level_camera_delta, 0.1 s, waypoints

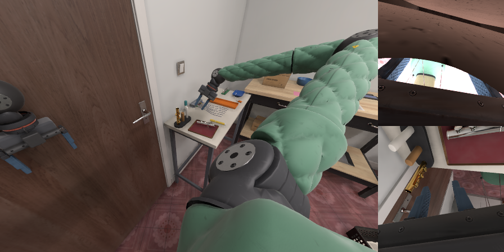R 70 387 729, -51 84 -18, 80 38 -47, 42. L -456 335 274, 0 100 0, 56 0 83, 110. Camera 555, 0 60 80, 100 0 0

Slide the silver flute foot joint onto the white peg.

R563514483548452500500 L500500500500500500500
